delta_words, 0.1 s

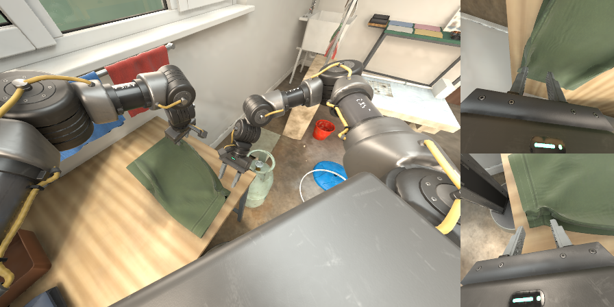R -11 542 284, -32 84 -44, -80 0 59, 52. L -202 474 440, -25 92 30, -57 11 -82, 37. Base. Head -25 53. Camera 608, 0 79 61, 100 0 0

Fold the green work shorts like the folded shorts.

R left 1 up 8 tipaway 3 tipright 3 L right 6 up 9 near 36 tipnear 1 ccw 8 tipright 4 open 4 B500500500
